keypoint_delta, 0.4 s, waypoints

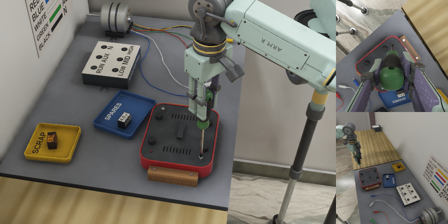R 80 662 736, 0 100 0, -76 0 -65, 31. Base. Camera 886, 0 68 73, 100 0 0

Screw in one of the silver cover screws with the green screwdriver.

R503503499478500468514500533 B500500500
